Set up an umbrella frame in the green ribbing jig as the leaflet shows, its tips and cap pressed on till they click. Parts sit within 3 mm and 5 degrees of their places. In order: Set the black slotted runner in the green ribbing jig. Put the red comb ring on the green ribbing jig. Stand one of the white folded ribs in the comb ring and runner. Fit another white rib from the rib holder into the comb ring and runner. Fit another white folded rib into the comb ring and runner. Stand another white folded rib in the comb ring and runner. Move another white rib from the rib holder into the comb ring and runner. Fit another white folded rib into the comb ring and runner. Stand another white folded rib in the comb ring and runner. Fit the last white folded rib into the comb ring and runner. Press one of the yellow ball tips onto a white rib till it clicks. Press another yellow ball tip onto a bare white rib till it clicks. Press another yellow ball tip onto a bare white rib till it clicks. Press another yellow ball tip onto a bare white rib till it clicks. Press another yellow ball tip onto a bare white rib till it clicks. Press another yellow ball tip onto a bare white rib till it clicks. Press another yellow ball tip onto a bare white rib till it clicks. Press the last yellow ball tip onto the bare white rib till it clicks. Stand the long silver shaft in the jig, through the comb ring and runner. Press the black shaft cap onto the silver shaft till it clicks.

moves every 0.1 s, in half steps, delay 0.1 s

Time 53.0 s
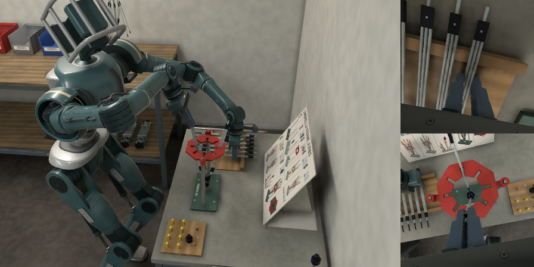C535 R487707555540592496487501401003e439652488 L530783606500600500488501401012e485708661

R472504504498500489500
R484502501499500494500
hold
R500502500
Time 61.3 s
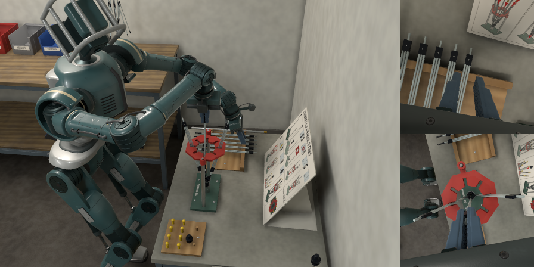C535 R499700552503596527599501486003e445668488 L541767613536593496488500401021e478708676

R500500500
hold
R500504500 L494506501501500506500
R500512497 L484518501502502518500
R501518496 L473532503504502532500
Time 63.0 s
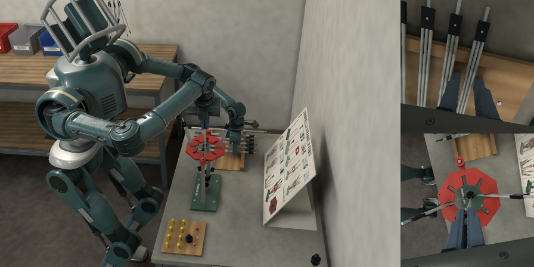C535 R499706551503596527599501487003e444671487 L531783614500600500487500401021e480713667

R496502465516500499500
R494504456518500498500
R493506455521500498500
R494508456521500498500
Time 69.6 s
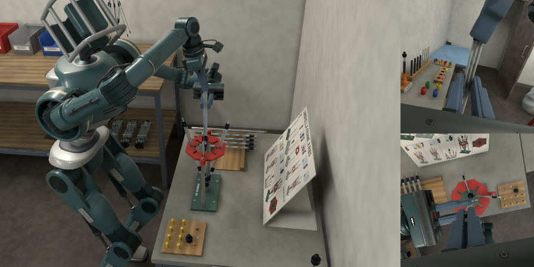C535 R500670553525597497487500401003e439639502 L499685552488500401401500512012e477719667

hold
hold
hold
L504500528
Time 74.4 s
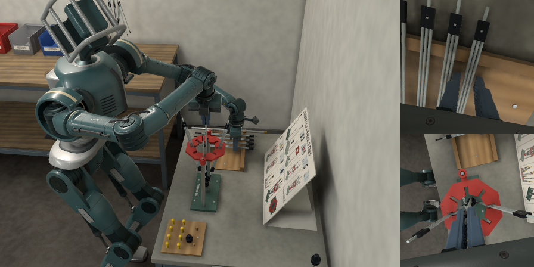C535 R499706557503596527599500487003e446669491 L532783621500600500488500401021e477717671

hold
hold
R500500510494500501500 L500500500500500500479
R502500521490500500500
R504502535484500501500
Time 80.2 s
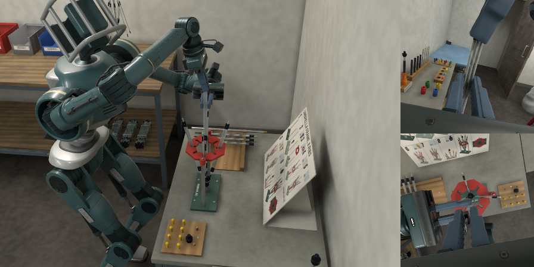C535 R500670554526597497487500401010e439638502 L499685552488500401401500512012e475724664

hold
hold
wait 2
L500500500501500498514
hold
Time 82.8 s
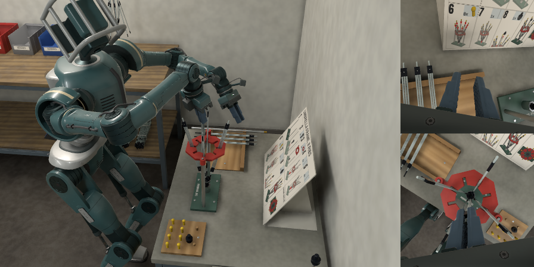C535 R497701552521596517561501420003e440660485 L538746617545581462457483411021e463708696

L524600552534458525500
L518580540528464520500
L511550525518476513500
L503522512508490506500
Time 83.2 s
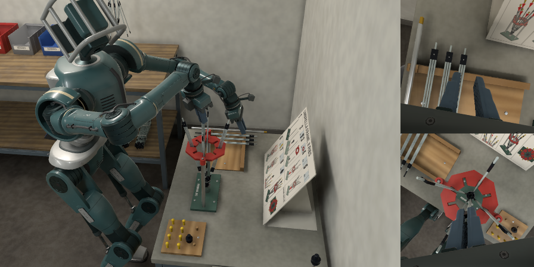C535 R497701552521596517561501420003e440660485 L542765627537593493486498401021e469714686

R498498499
hold
hold
R500508500 L490512500502500511500
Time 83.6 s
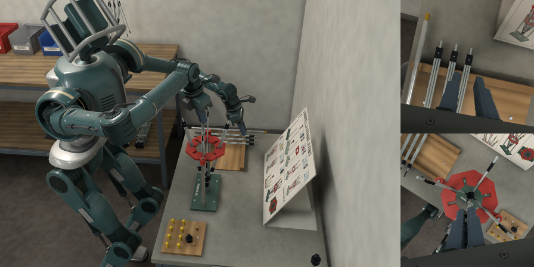C535 R497700552521596518560501420003e440660485 L542767628536593496488500401021e470715684

R500516500 L478526504504502525500
R500520500 L465540504506502539500
R498520499 L459546505506500546500
R498518499 L464550501505500538500
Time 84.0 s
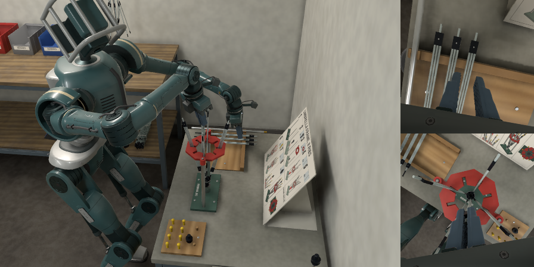C535 R497703552521596517560501420003e440661484 L538771629520598498487501401021e472716680

R500516500 L476550502504502525500
R502510501 L489540502502502511500
L497528500
L500514500
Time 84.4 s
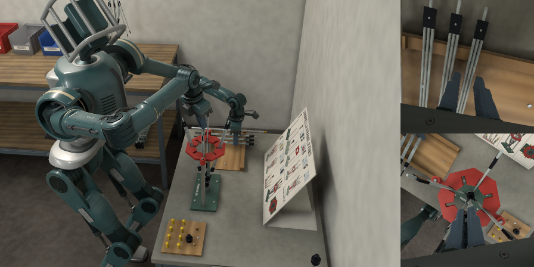C535 R497706552521596517560501420003e440662484 L533782629500600500487500401021e474718675

hold
hold
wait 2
R490500493502500497500 L500500500500500500479
R481500486506500492500
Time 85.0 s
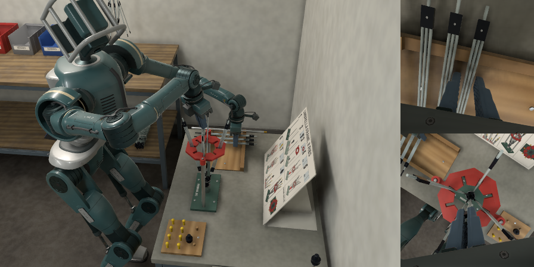C535 R497706552521596518560501420003e440662484 L533783629500600500487500401021e474719674

R471502479511500488500
R466504475513500485500
R463506473513500482500e441514442
R463506473513500482500
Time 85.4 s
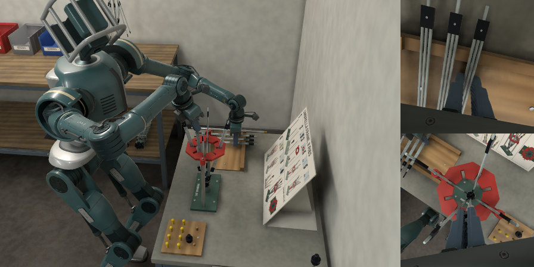C535 R491707547531592524560501420003e433665475 L533783629500600500487500401012e474719674

R469506478511498488500
R477506484509500491500
R489504492
R497500498501500498500
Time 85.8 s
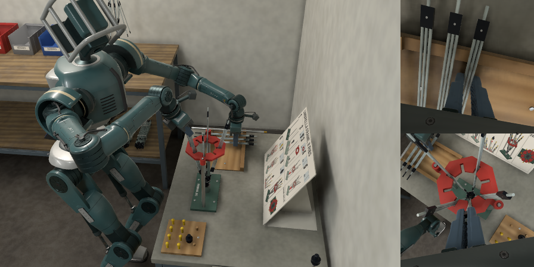C535 R485708543538587530561501420003e422668466 L533783629500600500487500401012e474719674

R500500500
hold
R500500500500500500514 L500494500
L500472500
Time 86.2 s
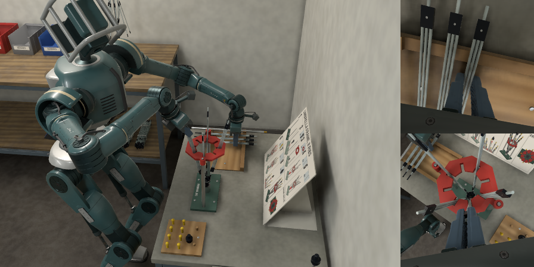C535 R485708543539587531561501420003e421669465 L533783629500600500487500401012e474719674

L502442497498500499500
L501412481487510491500
R500492500 L501394464476522482500
R502450501500504500500 L499394450466530475500
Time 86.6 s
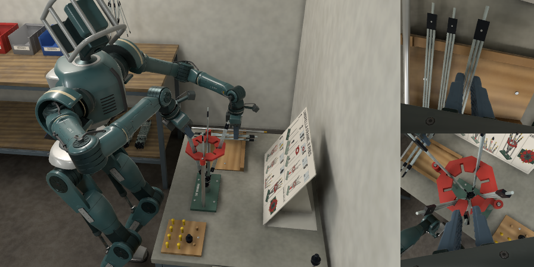C535 R485708543539587531561501420017e421669465 L533769627505600494482495402012e474716677

R504404505499510502500 L498402442463532473500
R511386515496526509500 L496408438459534471500
R518392523494544515500e540410564 L496408438459536471500
R522402528494556518500 L497408439458536470500
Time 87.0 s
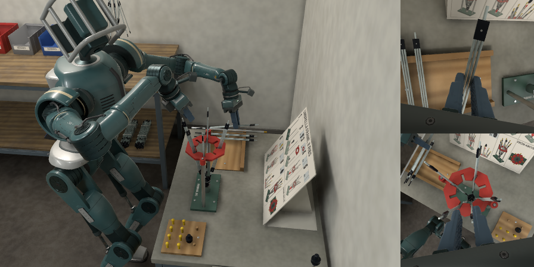C535 R486692544539588527553502415017e424660469 L533751616518593470460479411012e470711686

R521410530494560518500 L495406439458536470500
R521416530493560517500 L493404438458536470500
R521420530493558517500 L493402438461534469500
R516432526494548515500 L492402440461534469500
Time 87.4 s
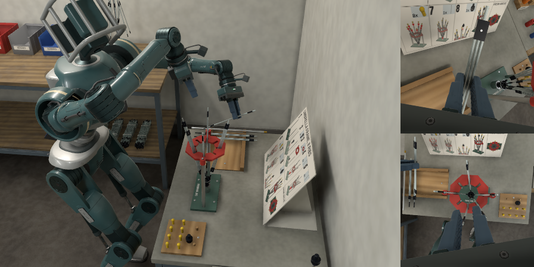C535 R491670551532594505510502400017e432642487 L531729602525572435430467437012e468711689

R510448520496536512500 L491402441458536470500
R506472509498520506500 L491402441458536470500
L488402442459536471500
L487402443461536469500
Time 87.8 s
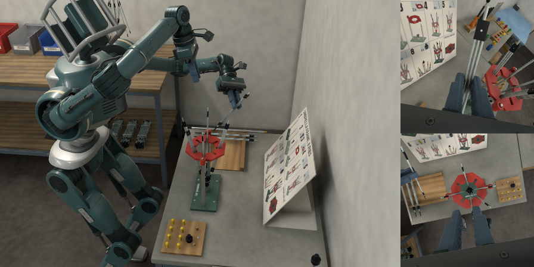C535 R492661555525597497487500401017e435634502 L529708589518544412410471467012e469714686

L484402444459534468500
L479402440459534468500e528528424
L470406436461534472500
L448422428468528477500
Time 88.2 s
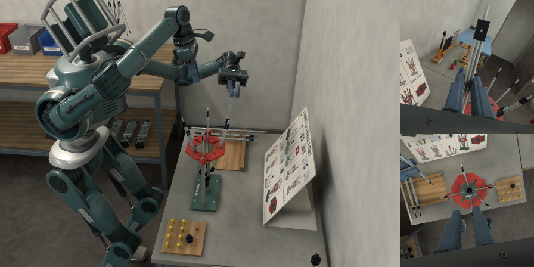C535 R492661555525597497488500401017e435634502 L525687577500514401401488498012e474719674

L427442423476520482500
L413468422487512488500
L407490423
L418514436
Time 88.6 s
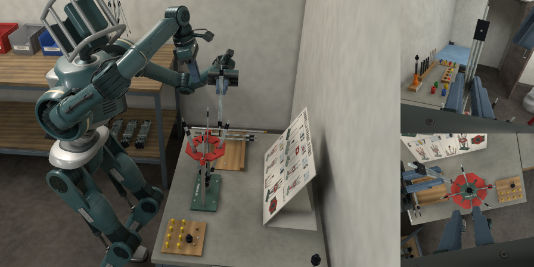C535 R492661554525597497488500401017e435634501 L510677561488501401401500512012e477722661

L434530452499500502500
L463538473
L489536492
L500524500
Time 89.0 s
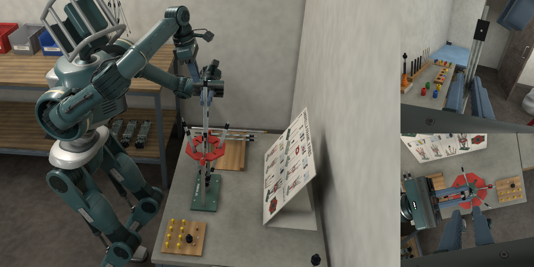C535 R492661554525597497488500401017e435634501 L498683552488500401401500512012e475727659

hold
hold
hold
R518514498
R535530496
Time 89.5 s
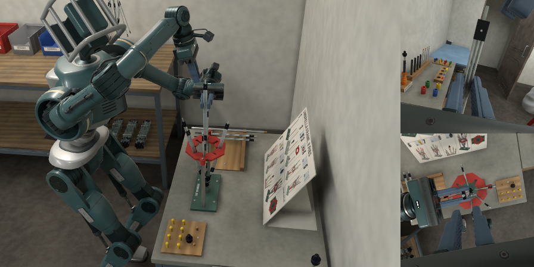C535 R492661554525597497488500401017e435634501 L498685552488500401401500512012e473728660

R538542495
R530540497
R514524498
hold
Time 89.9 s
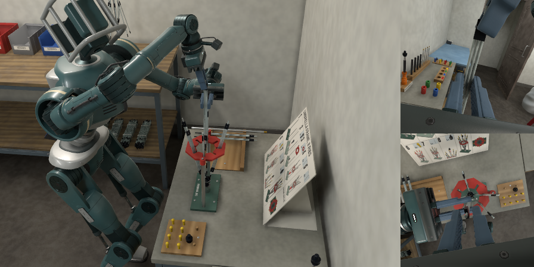C535 R499669554525597497488500401017e439638502 L499685552488500401401500512012e473728660

R500500500
R500500500500500500482
hold
hold
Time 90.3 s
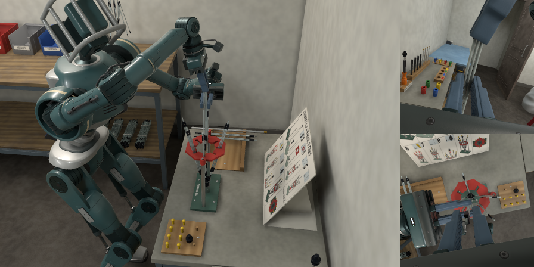C535 R500670553525597497488500401012e439638502 L499685552488500401401500512012e473728660

hold
hold
hold
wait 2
L500500500501500498514
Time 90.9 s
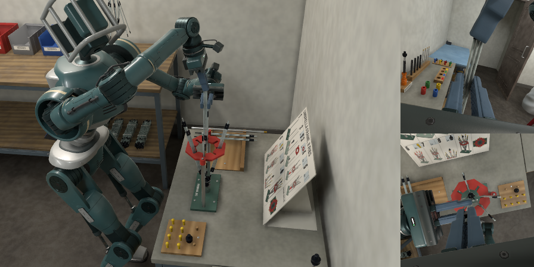C535 R500670554525597497487500401003e439638502 L499685552488500401401500512012e473729660

hold
hold
hold
L503500530
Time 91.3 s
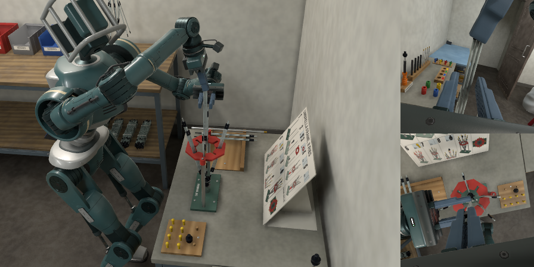C535 R500670554525597497488500401003e439638502 L499685552488500401401500512026e473728660

L511500580
L526506618505494504495
L542514627511486508500
R499514502500512500500 L560528618518476516500
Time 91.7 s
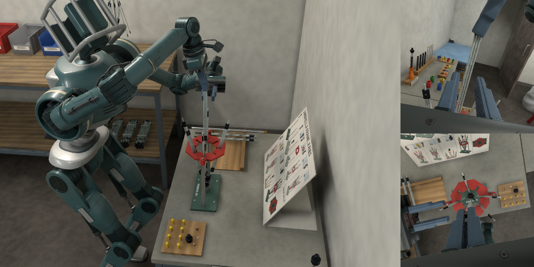C535 R500670554525597497488500401003e439638502 L501686566490501401401499510024e469728670

R497540500500530497500 L576540607526466522500e467464583
R496560502500542497500 L581558596533460526500e471454578
R496564502500546500500 L576574587534456527500e471450571
R496562502500546500500 L565586577536454526500e471450561
